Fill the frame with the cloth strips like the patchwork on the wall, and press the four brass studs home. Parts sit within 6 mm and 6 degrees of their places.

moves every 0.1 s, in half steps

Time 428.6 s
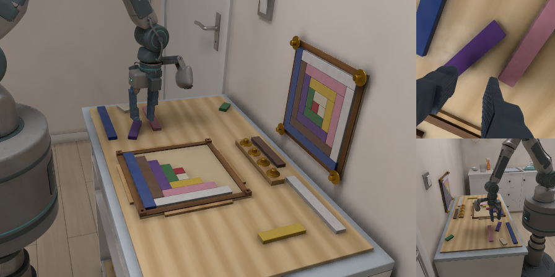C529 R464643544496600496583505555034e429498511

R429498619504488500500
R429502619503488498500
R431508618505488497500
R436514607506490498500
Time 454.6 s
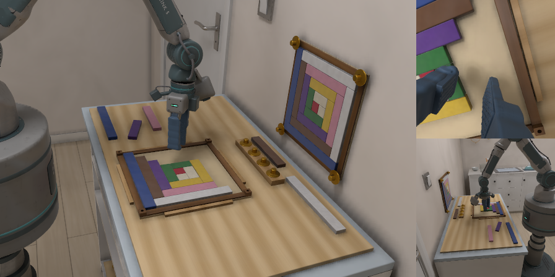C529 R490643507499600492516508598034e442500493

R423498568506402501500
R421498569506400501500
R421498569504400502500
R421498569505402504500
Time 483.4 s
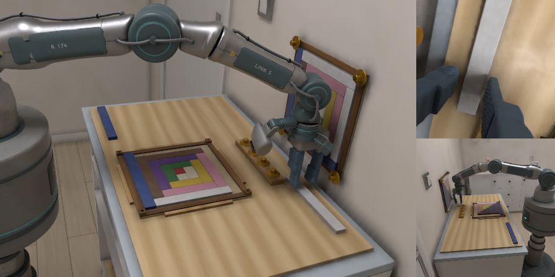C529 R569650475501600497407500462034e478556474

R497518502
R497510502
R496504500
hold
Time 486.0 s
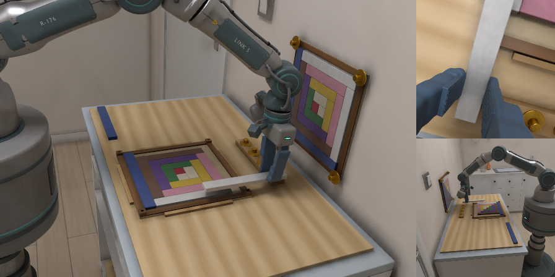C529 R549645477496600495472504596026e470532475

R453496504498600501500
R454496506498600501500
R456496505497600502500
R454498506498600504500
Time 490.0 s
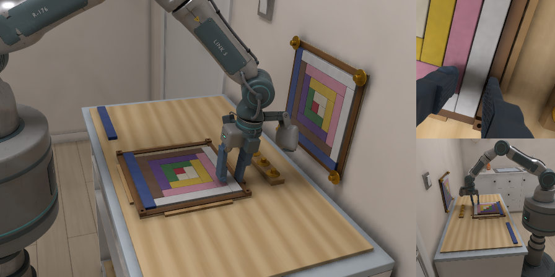C529 R531650478491599503592507538034e465523473

R473466517500478500500
R449462535499458498500
R422470552499436498500
R404480566499420498500
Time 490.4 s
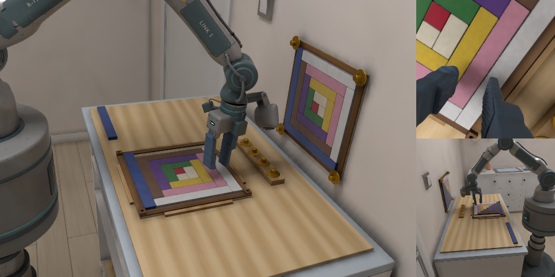C529 R518644486491600499573507568034e458513478

R394490572501410497500
R391496574502406499500
R388498574502406499500
R389498576502406499500
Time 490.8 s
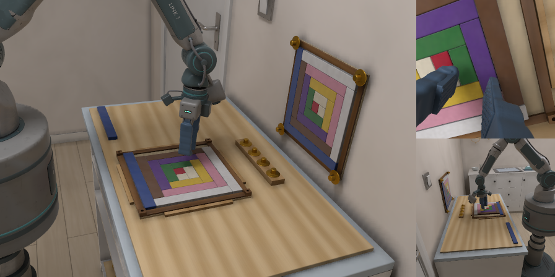C529 R499643500495600495521506598034e446502488

R389498576502406499500
R390498577503406501500
R390498577504408502500
R390498577504408502500
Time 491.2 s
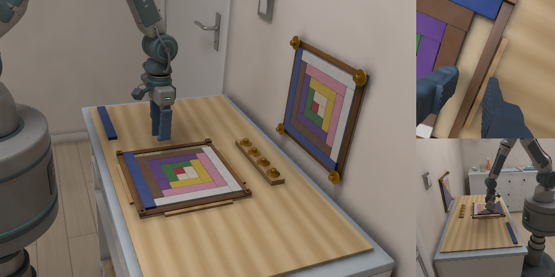C529 R476643516499600495453505588034e434495498

R389498576504406502500
R388498577504406502500
R389500578504406502500
R390504577505406504500
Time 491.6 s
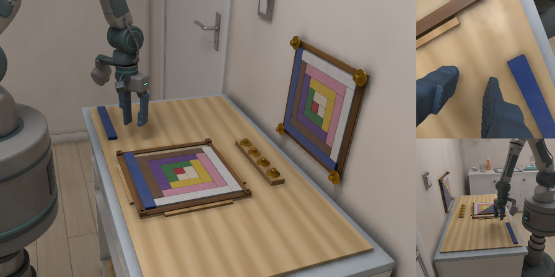C529 R449643535502600497404503529034e421492508

R390508577503408505500
R399514569503416505500
R413520560502428503500
R437518543502446503500
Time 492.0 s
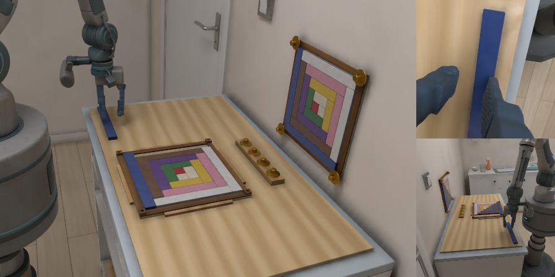C529 R430647548502600498404501471034e411493519

R464512525502470503500
R486504511502488503500
hold
hold
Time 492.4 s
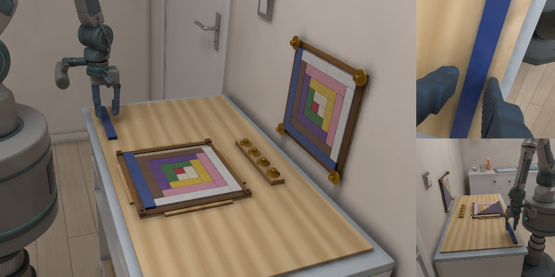C529 R427648551500600499407500462034e409494522

R499498498
hold
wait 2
R501500494
hold
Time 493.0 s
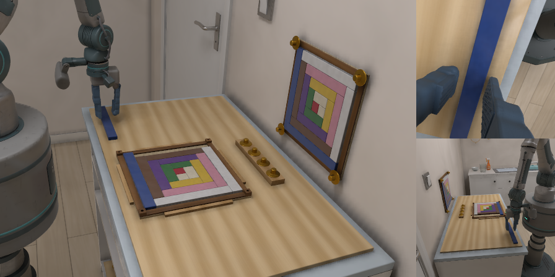C529 R427648551500600499407500462034e410494523

hold
hold
R499504498
R501514497
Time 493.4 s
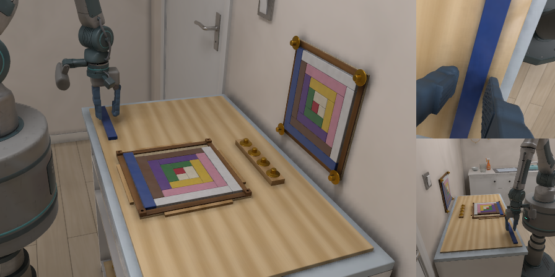C529 R427649550500600499407500463034e410495523

R500522496
R501524497
R498520497
R499514498
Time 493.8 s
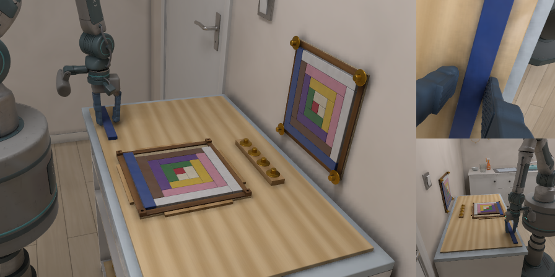C529 R427654550500600499407500463034e413498527

hold
hold
R499500498500500500489
hold
hold
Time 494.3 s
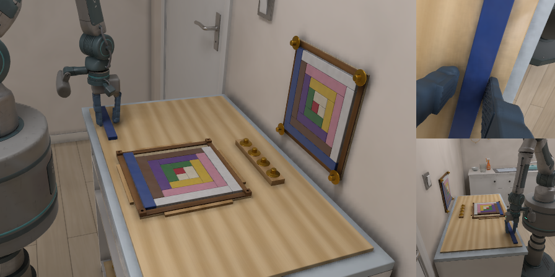C529 R427654550500600500407500463028e413499527

hold
R499498498
R501494497
R504486495500502500495
R516466488502514499500
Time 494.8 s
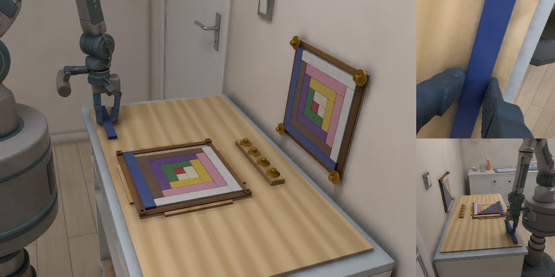C529 R427654550500600499407500463026e413498526

R533450477501528497500
R562448460501548497500
R587456447501564497500
R603472439502578496500
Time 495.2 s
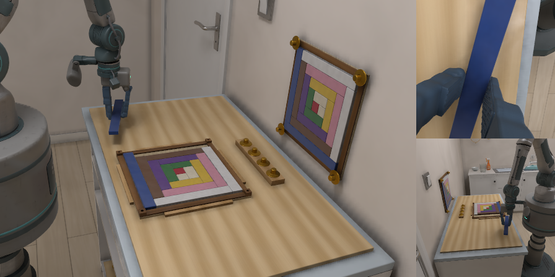C529 R439644543501600500400501495026e415492514

R609486433501584494500
R611496432498584494500
R611500432498584494500
R611504432498584494500
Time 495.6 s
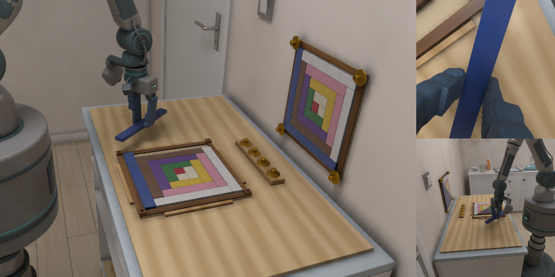C529 R463643529503600499416503554026e426493505

R609508433497582495500
R595514441497572495500
R576516452497560495500
R547512470497538495500
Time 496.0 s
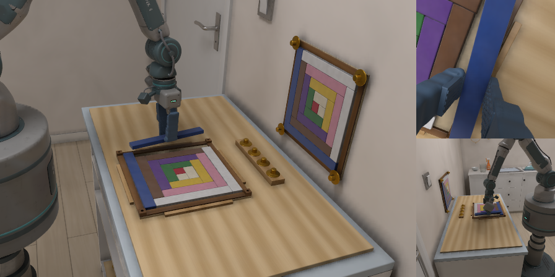C529 R481645518504600496451505587026e437498499

R524506485498518497500
R507502496499506498500
hold
hold
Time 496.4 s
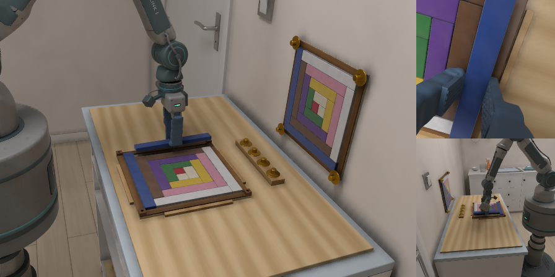C529 R486647515505600494463507592026e439499498

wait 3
R497498499
hold
R498498501
hold
hold
R496504498
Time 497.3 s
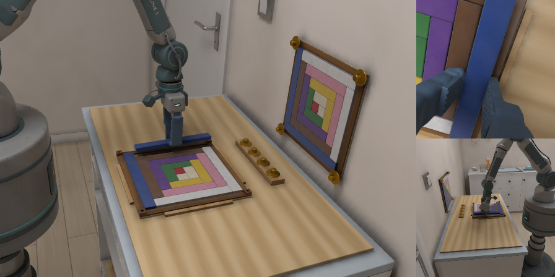C529 R486647515505600494462507592026e440500499

R495512496
R498516497
R499514498
R501508497
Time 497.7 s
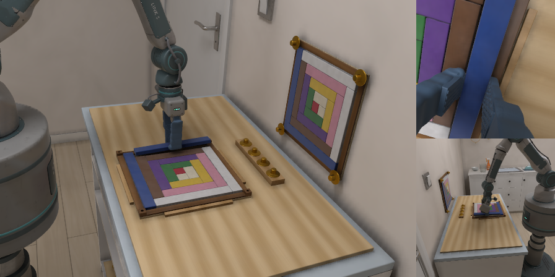C529 R486650515505600494463507592026e441501499

R500502496
R500500496
hold
R499500498
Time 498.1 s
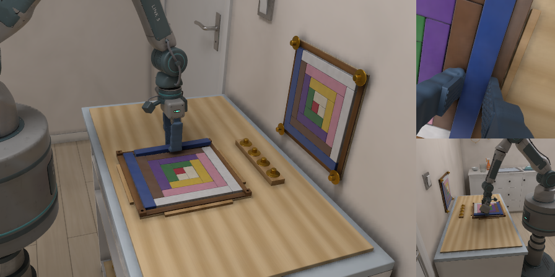C529 R486651514505600494463507592026e442502499

hold
R496500498
R495500496
R495500496
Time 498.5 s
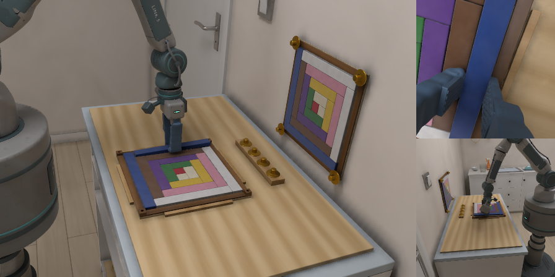C529 R486651514505600494463507593026e442502499

R495498496500500500500
R496498498
hold
hold
R497498499500500500510
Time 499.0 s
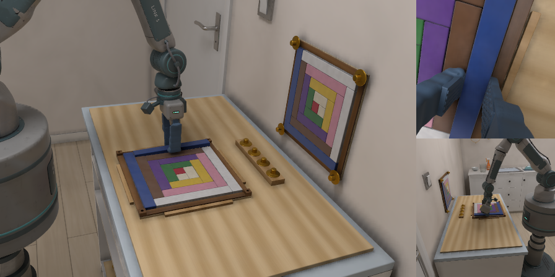C529 R485651514505600494463507593026e442502499

R497498499500500500508
hold
R499498498
R498496501
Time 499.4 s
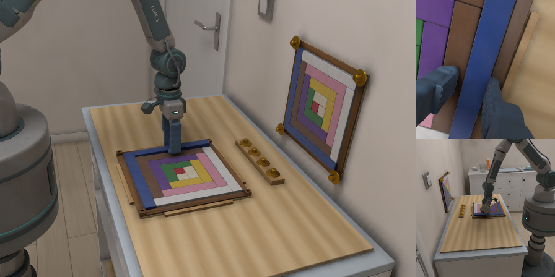C529 R485651514505600494463507593034e442502499

R496494505
R497492507
R498488504
R509476504503500501500
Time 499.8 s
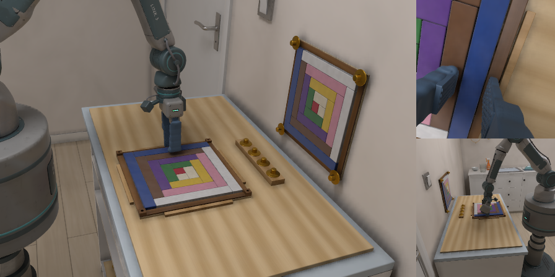C529 R485650515505600494463507593034e441501500

R528458506504500502500
R555450512508500505500
R585454522513500506500
R611468529517500508500
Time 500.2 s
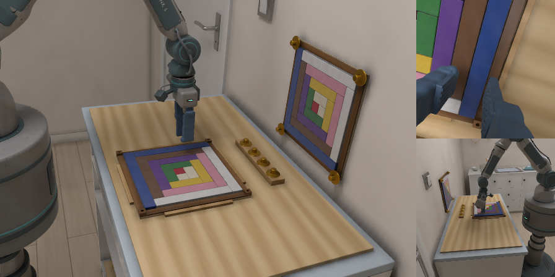C529 R496641518502600500463501593034e442500496

R625484532518500510500
R628496532518498510500
R625504532520498509500
R614508529519500507500
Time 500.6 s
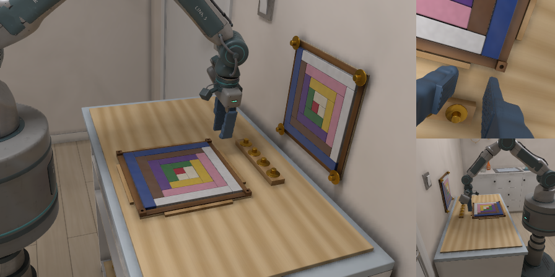C529 R523640525494599513463485592034e456515494

R599512525515500505500
R570512520511500502500
R538508511507500500500
R514502503
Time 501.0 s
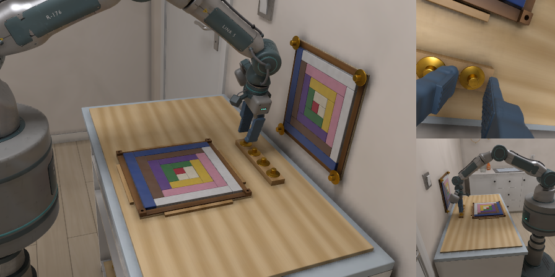C529 R539642529490597521463477590034e466530493

R503498501
hold
hold
R498510501500500500488
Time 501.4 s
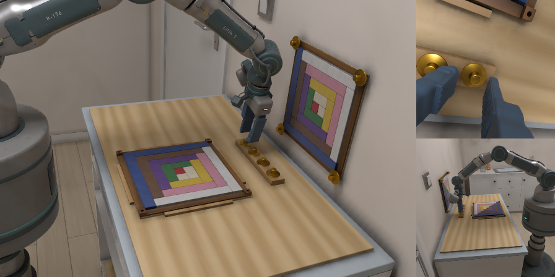C529 R540643529491597522463476590034e466531493

R498520501
R498526501
R498524501
R497518499
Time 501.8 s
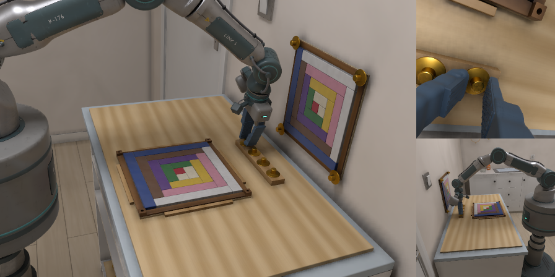C529 R540649529491597522463476590022e468534494

R498512497
R498504497
R499500498
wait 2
R497498499500500500490
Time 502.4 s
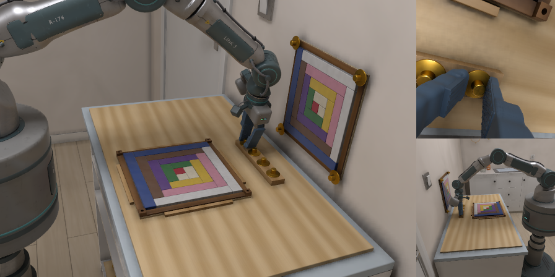C529 R540650529491597522463476590022e468535494

R497498499500500500490
R497498499500500500490
R497498499500500500494
hold
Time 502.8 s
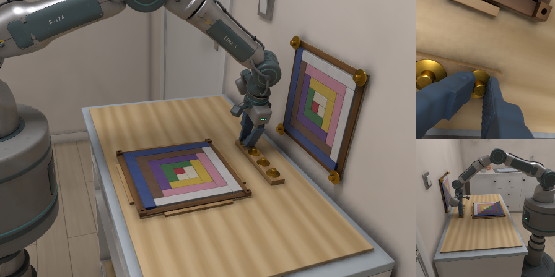C529 R540650529490597522463476590015e468535494

R497500499500500500494
R497496499500500500504
R497494499
R500486500
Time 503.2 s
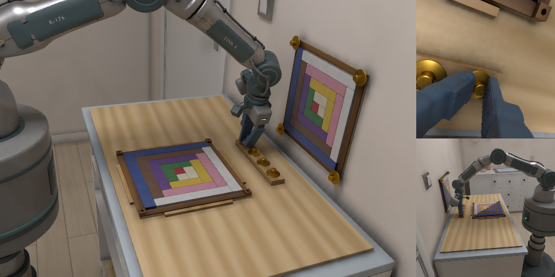C529 R540650529490597522463476590014e468535494

R500478500
R493476500
R484482501
R463486505
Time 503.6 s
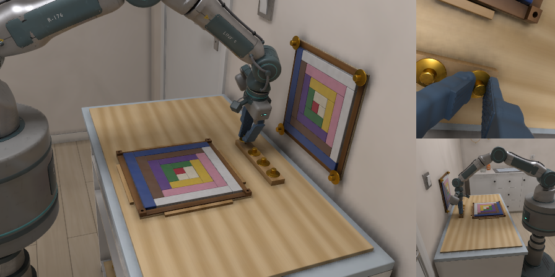C529 R539646529490597522463476590014e467532493

R433484507
R410484508503502501500
R402490510
R419498507
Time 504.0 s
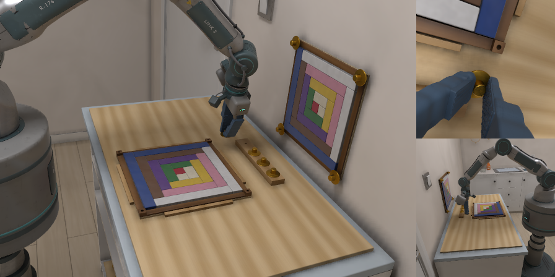C529 R522644530491597524464475590014e459519494

R448500505
R478500502
R493498500501500502500
R497496499501500502500
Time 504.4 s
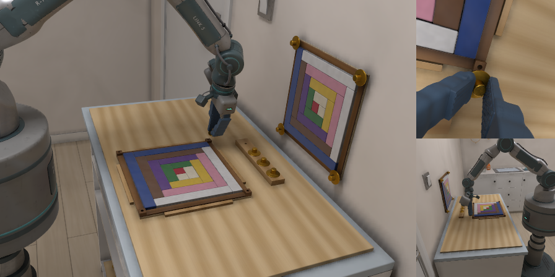C529 R516644531490597524464474590014e456515495

hold
hold
R492498498
R483500496
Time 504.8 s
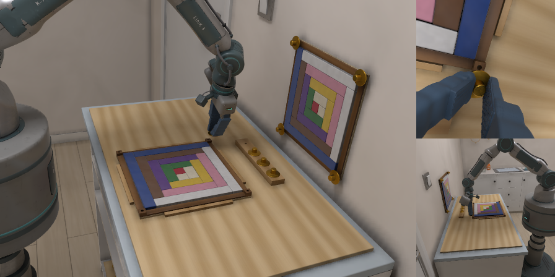C529 R515644531490597524464474590014e456515495

R481502496
R481504496
R486504497
R492504498
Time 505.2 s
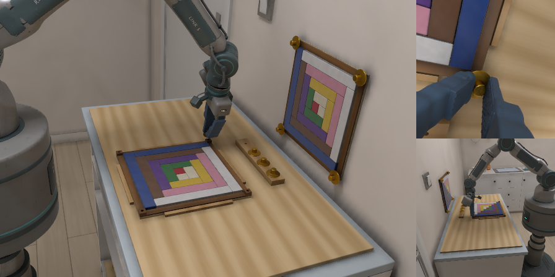C529 R512645530490597524464474590014e455514495

R496504500
R497504499
R497506499
R497508499
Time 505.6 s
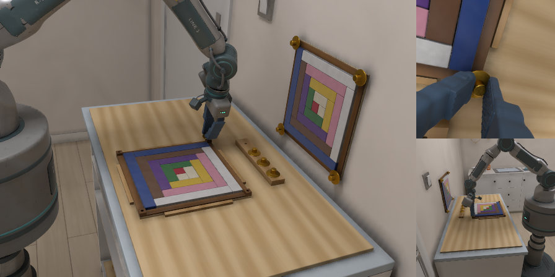C529 R511647530490597524464474590014e456515495

hold
hold
hold
R499506498
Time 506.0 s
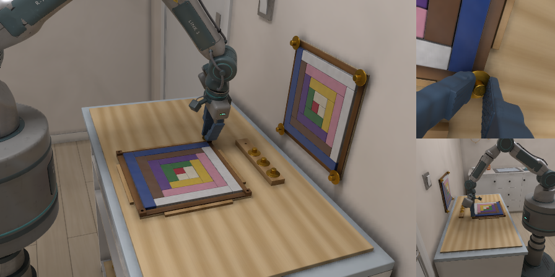C529 R511648530490597524464474590014e456515495

R497516499
R497522499
R497526499
R497530499
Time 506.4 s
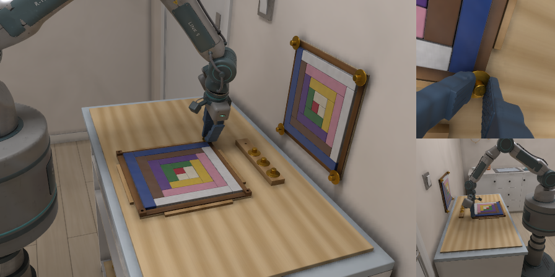C529 R512649530490597524464474590014e457516495

R497534499
R496532500
hold
hold
R496520500500500500510
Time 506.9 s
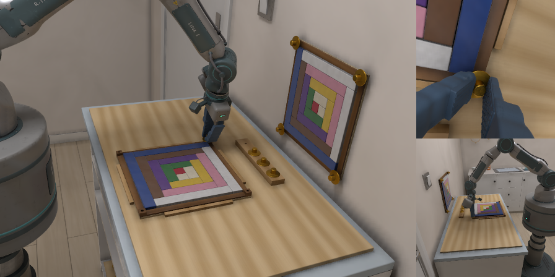C529 R512649530490597524464474590014e457517495

R496510500500500500508
R496502500
R496498500
hold
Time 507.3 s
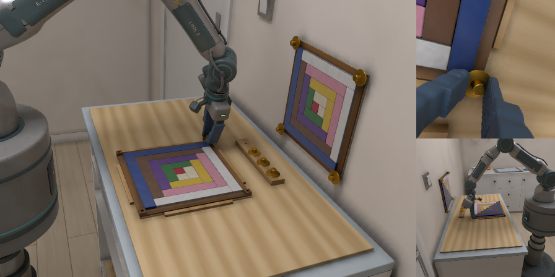C529 R512649531490597524464474590022e457516495

R496496498
R496492498
R497486499
R503472498
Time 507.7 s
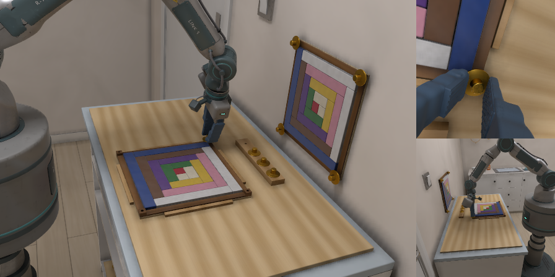C529 R511648530490597524464474590022e456515495

R515462493
R540464481
R569472470498500501500
R596488457
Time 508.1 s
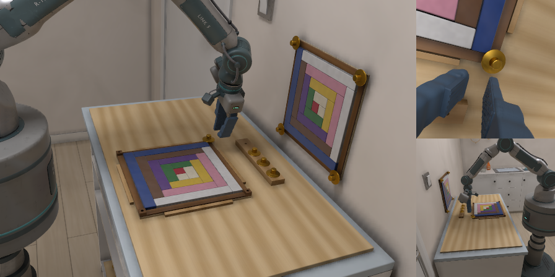C529 R523641526490597523464475590022e457516492

R611500451497498499500
R603508453
R583508463
R551506477
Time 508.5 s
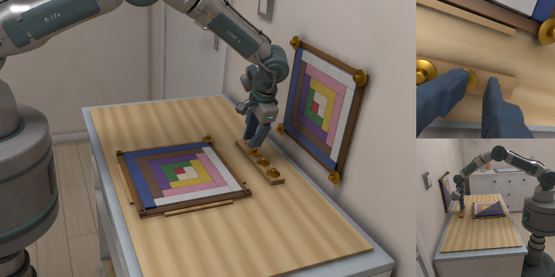C529 R543643517489597523464475590022e468530487

R524502489
hold
hold
R498498501499500498500
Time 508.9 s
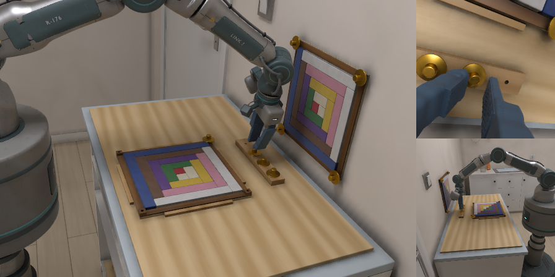C529 R545643516490597522464475590022e469533486

hold
hold
R496506500
R496516500
